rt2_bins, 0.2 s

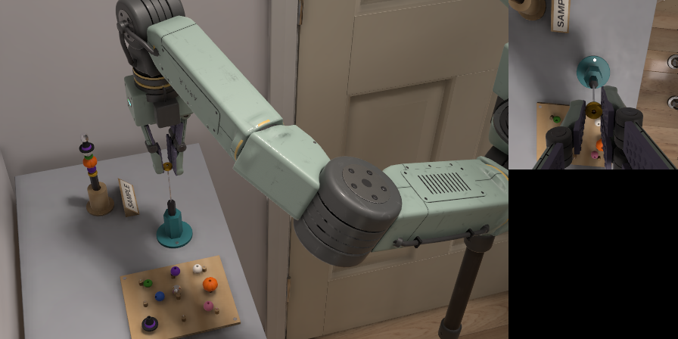R 638 -318 168, 0 0 -100, -99 14 0, 13. Base. Camera 930 478 914, -36 -64 -68, -87 49 0

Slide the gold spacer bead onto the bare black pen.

0 128 128 114 128 128 128 235 128 128 128
